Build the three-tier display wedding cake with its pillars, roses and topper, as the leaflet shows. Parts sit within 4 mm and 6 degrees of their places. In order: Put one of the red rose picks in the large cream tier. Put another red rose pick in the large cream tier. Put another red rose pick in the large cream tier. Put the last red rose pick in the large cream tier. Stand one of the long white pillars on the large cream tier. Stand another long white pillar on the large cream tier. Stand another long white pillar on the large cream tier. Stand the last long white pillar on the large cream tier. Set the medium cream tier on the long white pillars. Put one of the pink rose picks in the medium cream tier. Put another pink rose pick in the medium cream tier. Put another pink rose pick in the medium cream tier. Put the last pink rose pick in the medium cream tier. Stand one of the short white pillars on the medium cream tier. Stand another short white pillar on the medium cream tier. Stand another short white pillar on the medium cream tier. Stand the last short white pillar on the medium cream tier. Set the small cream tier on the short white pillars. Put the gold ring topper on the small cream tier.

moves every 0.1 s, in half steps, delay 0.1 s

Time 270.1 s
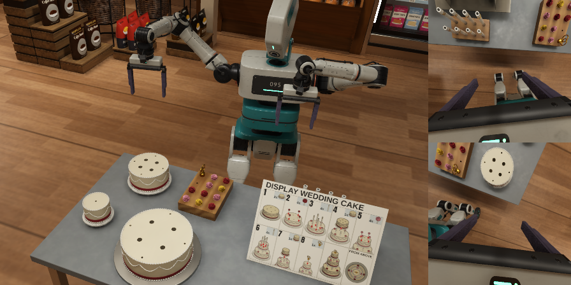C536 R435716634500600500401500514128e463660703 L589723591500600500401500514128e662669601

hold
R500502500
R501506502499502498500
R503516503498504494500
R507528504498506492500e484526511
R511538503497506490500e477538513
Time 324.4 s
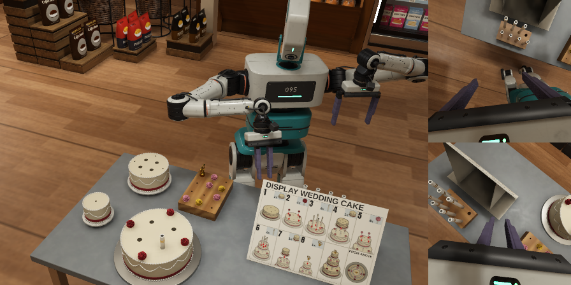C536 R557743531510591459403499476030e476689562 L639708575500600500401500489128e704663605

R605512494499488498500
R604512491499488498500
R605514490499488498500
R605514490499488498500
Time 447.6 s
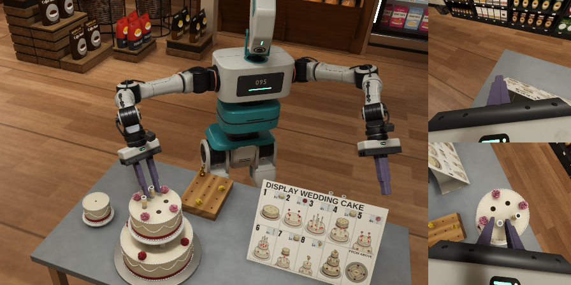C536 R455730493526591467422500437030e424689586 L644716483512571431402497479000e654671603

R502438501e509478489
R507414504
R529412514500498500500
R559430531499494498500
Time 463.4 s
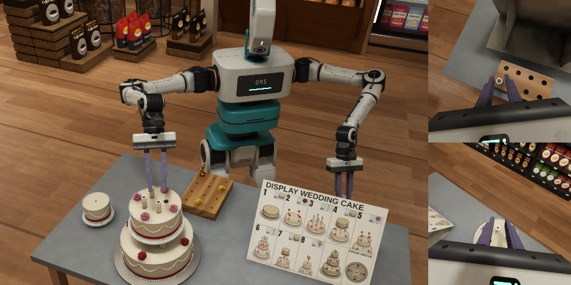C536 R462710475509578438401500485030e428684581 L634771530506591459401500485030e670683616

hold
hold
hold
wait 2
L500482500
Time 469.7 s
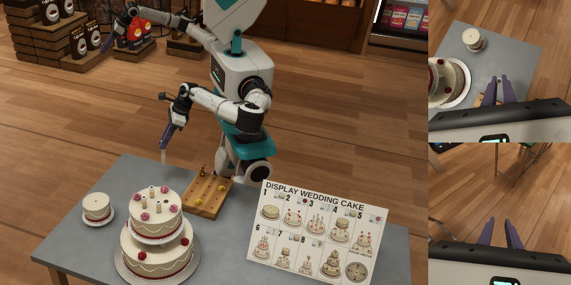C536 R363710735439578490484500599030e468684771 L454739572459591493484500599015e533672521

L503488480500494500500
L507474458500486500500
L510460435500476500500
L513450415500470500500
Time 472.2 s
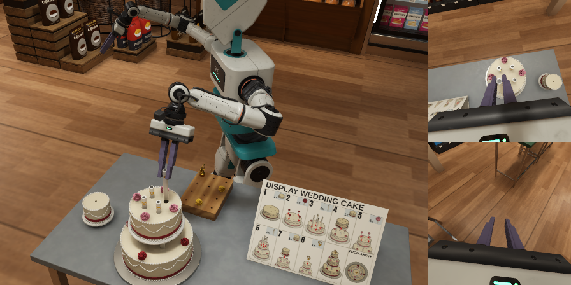C536 R363710735439578490484500599030e468684771 L466707487485591461407500536015e547672519

L498522501
L500532500498502501500
L501540502
L500556500
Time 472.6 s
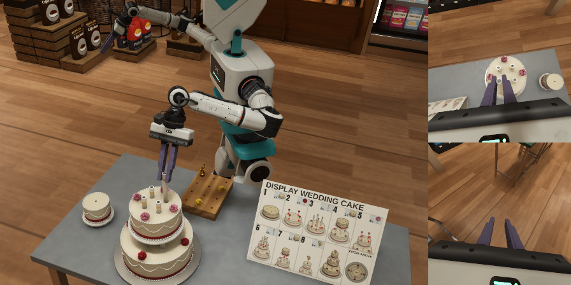C536 R363710735439578490484500599030e468684771 L466712487485591461407500537015e547674519

L500568500
L500562500
L500548500
L500532500
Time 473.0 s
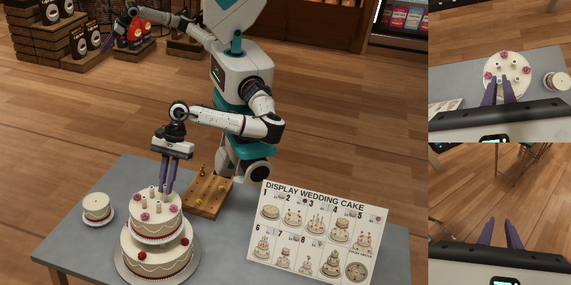C536 R363710735439578490484500599030e468684771 L466725488485591461407500537015e550679518

L501520502
L501510502
hold
hold
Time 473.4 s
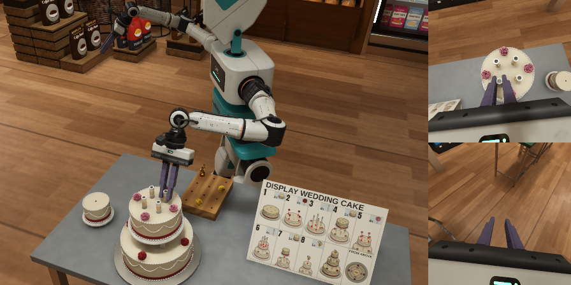C536 R363710735439578490484500599030e468684771 L466730488484591461407500537015e551681517

L499500498502500499515
hold
L500500500500500500500
hold
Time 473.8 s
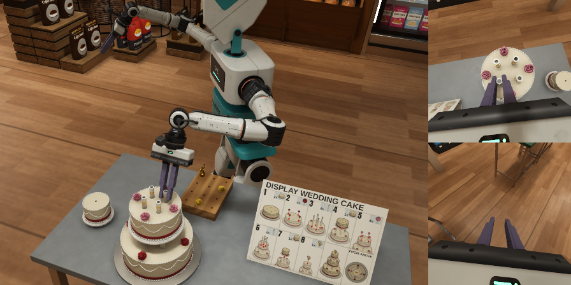C536 R363710735439578490484500599030e468684771 L466730487485591462407500537015e551681517

hold
hold
L500488500
L500466500e497482503
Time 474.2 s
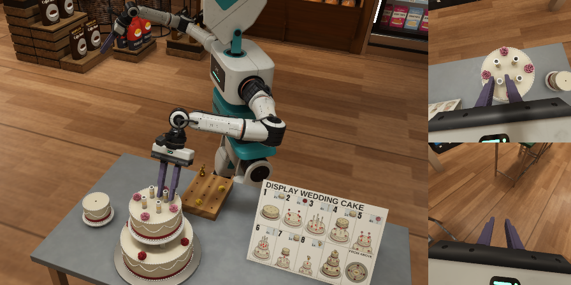C536 R363710735439578490484500599030e468684771 L466730487485591461407500537030e551681517

L497438503
L492410509500504500500
L478412525500512500540
L458432548498524501540
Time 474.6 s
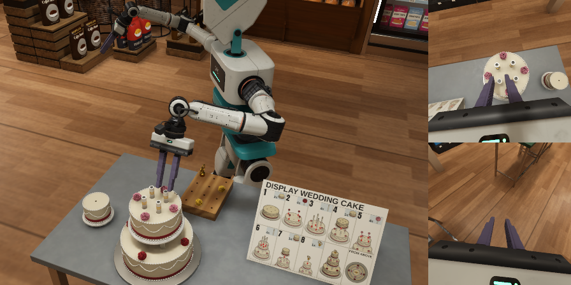C536 R363710735439578490484500599030e468684771 L465717488484591462408500538030e549676518

L444460564496534501540
L438484572497538503540e477480507
L431508570499538502540e477484507
L425528564499536502540
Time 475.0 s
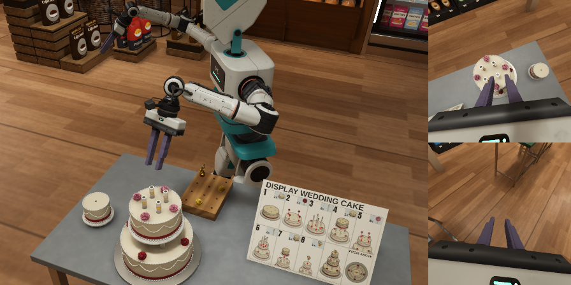C536 R363710735439578490484500599030e468684771 L454707502474590465419500558030e543670520

L420548555499536502540
L418560547499534504540
L419568538499530504540
L421574529499528502540
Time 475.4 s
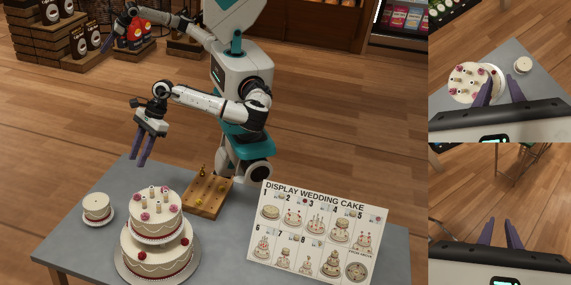C536 R363710735439578490484500599030e468684771 L437716515464589472438499578051e534670521

L421580523499526502540e450516508
L425582520499524504540e451516510
L427582515499522504540
L429584513499522502533
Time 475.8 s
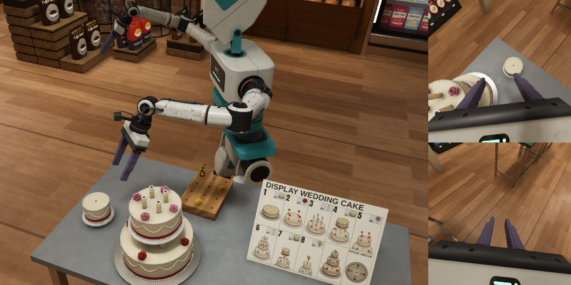C536 R363710735439578490484500599030e468684771 L420733521458589479454499589093e523673524

L428586511499520502500
L428586511499520504500
L430586510499520504500
L431584508497518503500
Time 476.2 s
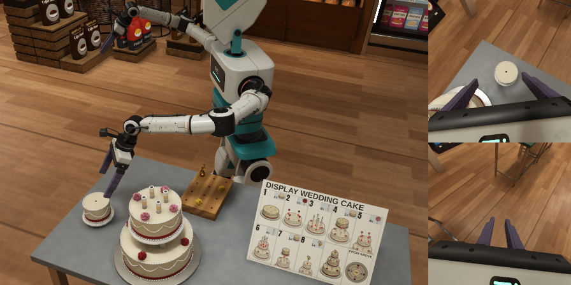C536 R363710735439578490484500599030e468684771 L404752525454588486470499595126e509682528

L440574507497516503500e442544538
L456556505499512502500
L475532501499508502500
L491512498
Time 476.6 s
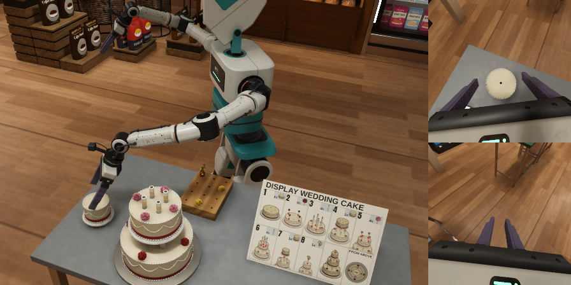C536 R363710735439578490484500599030e468684771 L392768527452587491482500598126e497692536

hold
L499500498
hold
L499504498
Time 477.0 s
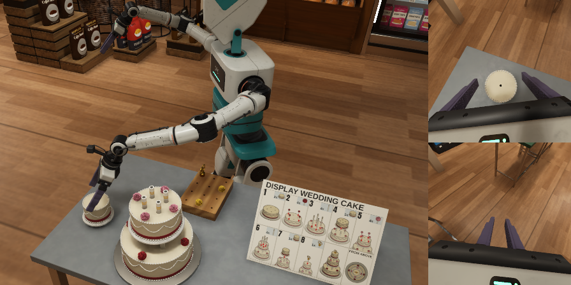C536 R363710735439578490484500599030e468684771 L390770527451587492483500599126e496693537

L500508500501498502500
L500522500
L501540498
L498550501
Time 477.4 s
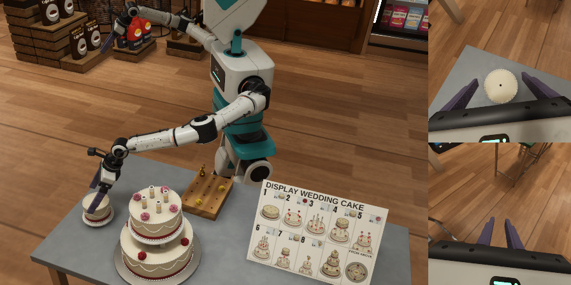C536 R363710735439578490484500599030e468684771 L390773527451587492483500598126e496695537

L500558500
L500556500
L500548500
L498530501
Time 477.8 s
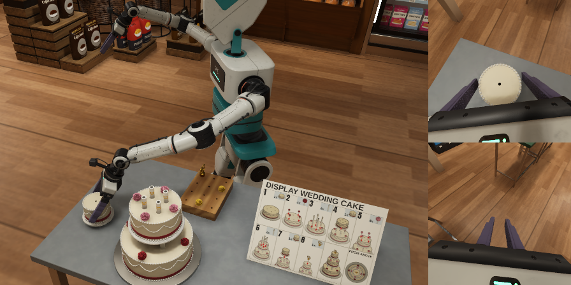C536 R363710735439578490484500599030e468684771 L390785527451587492483499598126e495702540

L499512498
hold
hold
L500500500500500500464
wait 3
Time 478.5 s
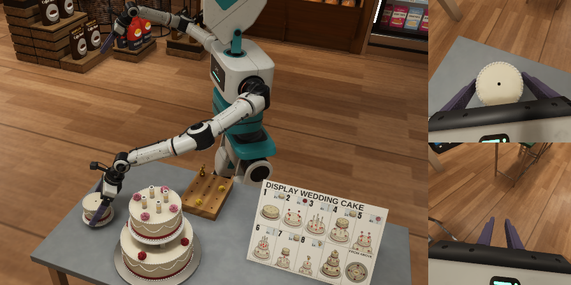C536 R363710735439578490484500599030e468684771 L390788527451587492483499598126e494704541

hold
hold
hold
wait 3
L502478499
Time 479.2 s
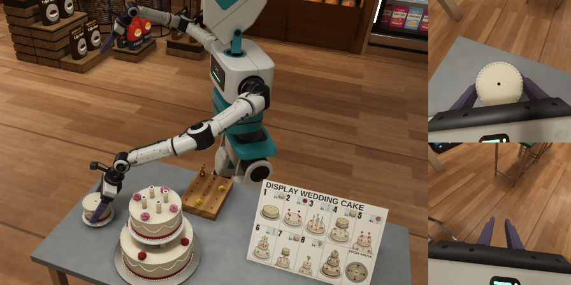C536 R363710735439578490484500599030e468684771 L390788527451587492483500598099e494704541

L506454498e509466483
L520428496e528442469
L538412493e547438455
L549404490500502500500
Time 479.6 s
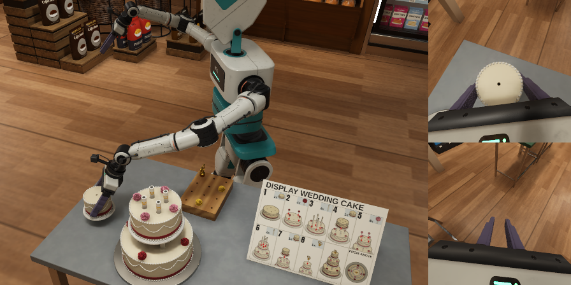C536 R363710735439578490484500599030e468684771 L393777526450586491482500598099e497697537

L555408490
L555408488
L557408488
L557408488e564462475
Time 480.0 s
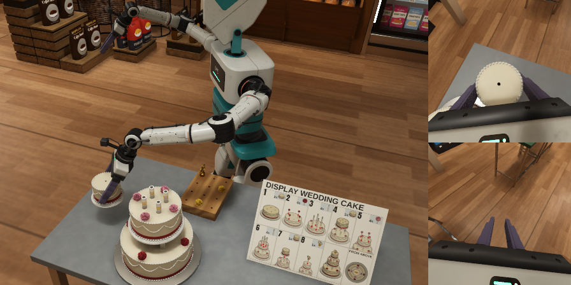C536 R363710735439578490484500599030e468684771 L405757523450586491483500599099e511686527

L557408488500502500500e561464480
L557410488e562470484
L558410485
L559412481501502498500
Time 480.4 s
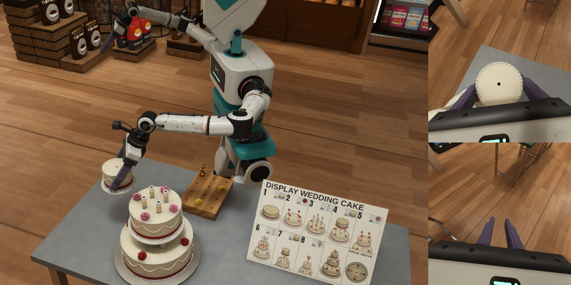C536 R363710735439578490484500599030e468684771 L418737520450586492484500599099e525679521

L560412478
L561416472
L563420465500502500500
L566428456
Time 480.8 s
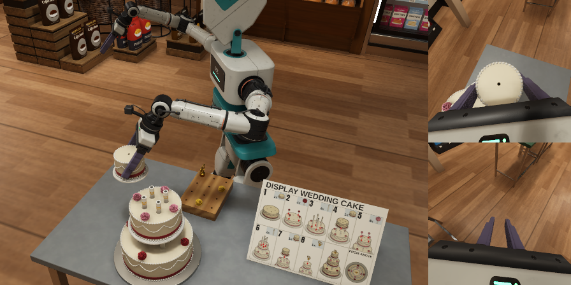C536 R363710735439578490484500599030e468684771 L431718514450586493485500599099e537676519

L567440443500502500500
L562460428e537504498
L559478416500502500500e533504499
L556492413
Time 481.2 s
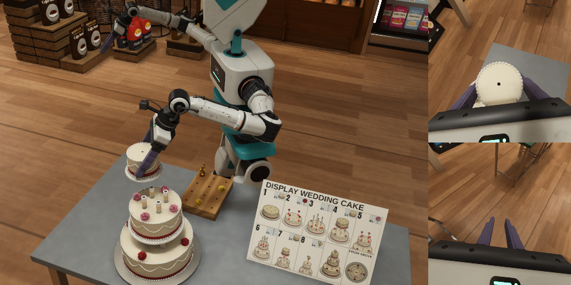C536 R363710735439578490484500599030e468684771 L445707500450586494487499599099e546677518

L551504416
L533520442498502499500
L515530473
L504520493
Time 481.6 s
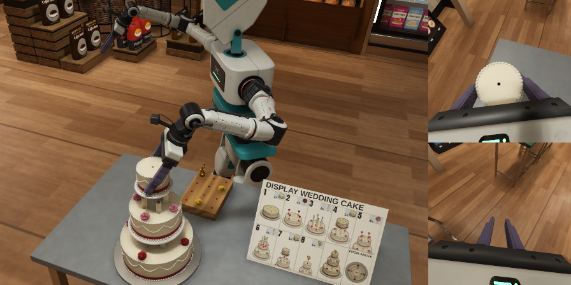C536 R363710735439578490484500599030e468684771 L454710485450586495488500599099e551680517

L502506499
hold
hold
L501504502
L501508502502500499500
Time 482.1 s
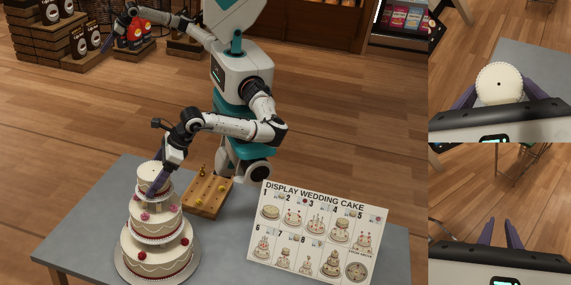C536 R363710735439578490484500599030e468684771 L454712485450586494488500599099e552681517

L501512502
L501512502
L500514500
L500514500
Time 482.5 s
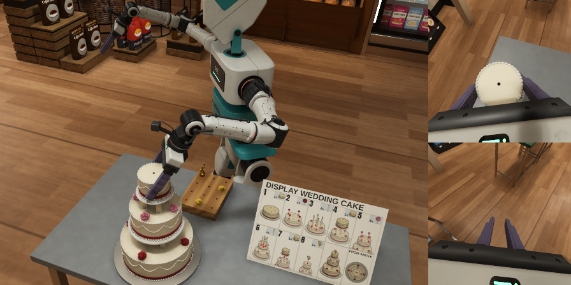C536 R363710735439578490484500599030e468684771 L454715485450587495488499599099e552682517

L502514499
L502512499
hold
hold
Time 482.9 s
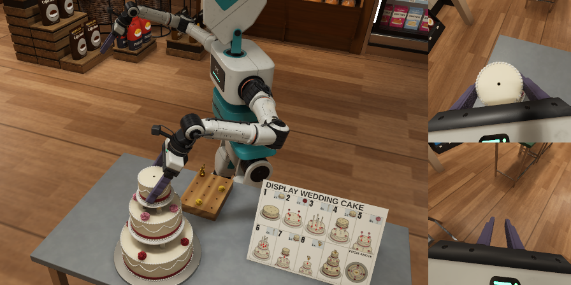C536 R363710735439578490484500599030e468684771 L454718485450586495488499599099e553683517

hold
L500502500500500500527
hold
hold
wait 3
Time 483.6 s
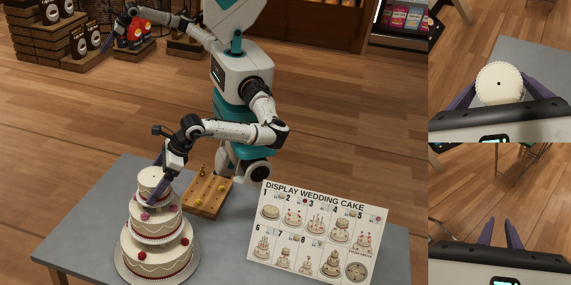C536 R363710735439578490484500599030e468684771 L454718485450587495488499599126e553683517

L500496500
L500476500
L498450501
L500422500
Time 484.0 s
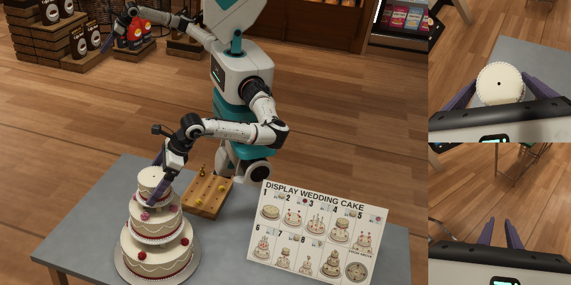C536 R363710735439578490484500599030e468684771 L454716485450587495488499599126e553683517

L501404504500502500460e471456507
L501408518502512501460
L501422533503522503460
L502454543506530505460
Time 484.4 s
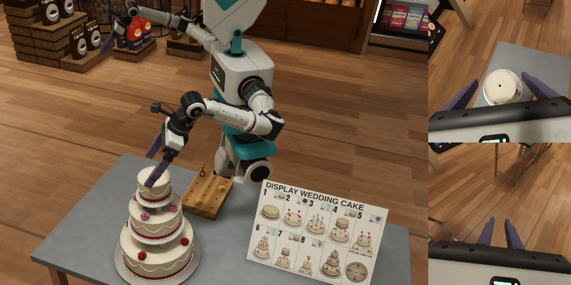C536 R363710735439578490484500599030e468685771 L454697487449586497492498600121e547675518

L504480549506534505460
L504494551506536505464
L505498553506538505500
L505498553506538505500
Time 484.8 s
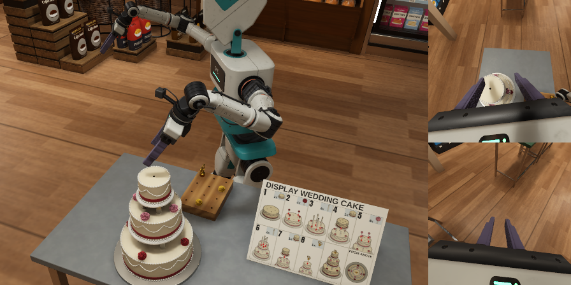C536 R363710735439578490484500599030e468685771 L455690497448584514517495598086e546674519

L507500552506536505500
L509504554507536504500
L512508555507538504500
L512514555506538505500
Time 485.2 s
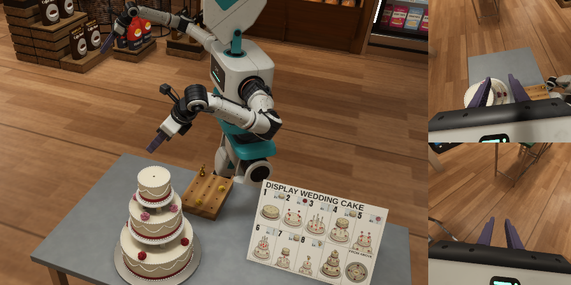C536 R363710735439578490484500599030e468684771 L457691509451581532545492589050e546675518

L514520556506536505500e508508498
L519526559507536504500
L522532560507538504500
L524542562507538504500
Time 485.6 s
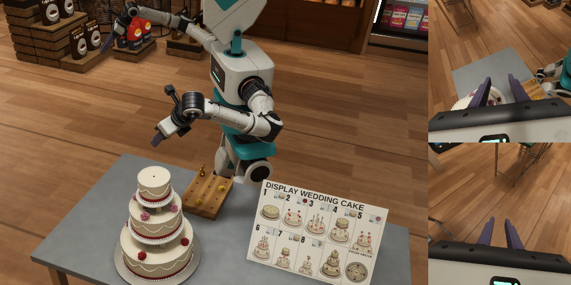C536 R363710735439578490484500599030e468685771 L461695521460578548568490572050e547678518

L525548565506536505500
L530554566506536505500
L532560568507538504500
L532570568507536504500
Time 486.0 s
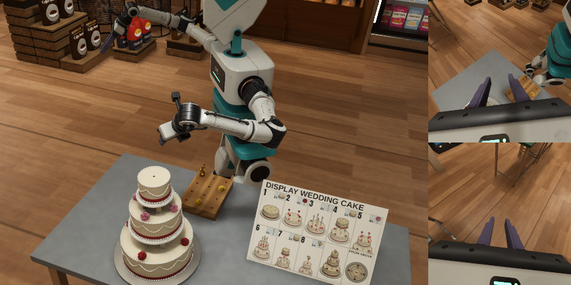C536 R363710735439578490484500599030e468685771 L467705536473574561586490550050e551683517

L535576569506536505500
L539578568506536505500
L538580566506534505500
L538582564506532505500
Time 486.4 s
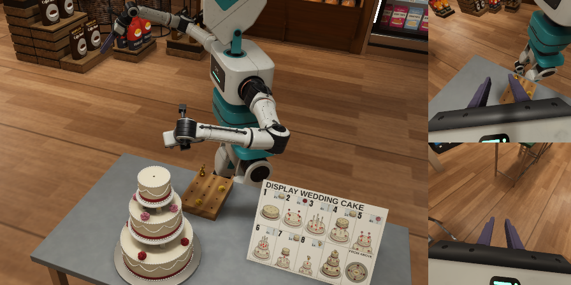C536 R363710735439578490484500599030e468685771 L475722551489571570597492523050e555688517

L537582562506530505500
L537582562505530503500e496506501
L539584562505530503500e487504500
L539584562506532505500e481508499
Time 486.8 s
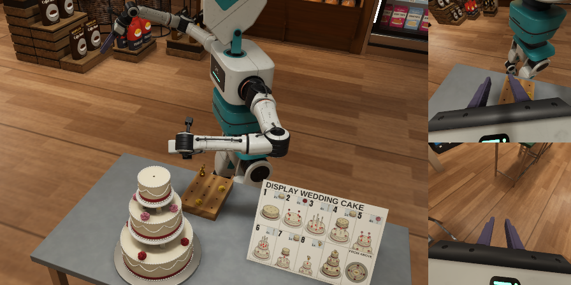C536 R363710735439578490484500599030e468684771 L484740565505567574600494499050e556691517

L539584562504532505500e472510498
L536582560503530503500e464510498
L533578557503528503500e460512499
L527562544503522503500e463512501
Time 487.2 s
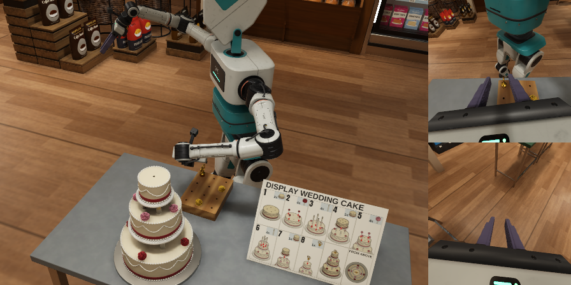C536 R363710735439578490484500599030e468684771 L493759579521565573597498474050e549693516

L519542530503514503500
L511520516501508502500
hold
hold
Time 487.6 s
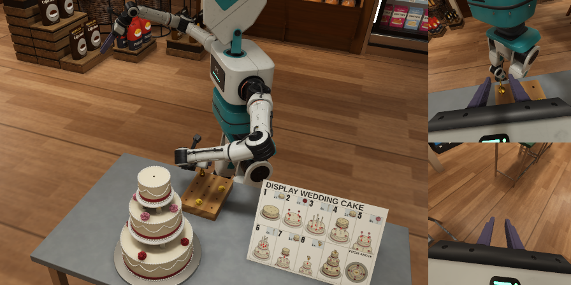C536 R363710735439578490484500599030e468684771 L498769586529564571593500462050e543695517

L499500498500498500500
hold
L498506499
L497514497
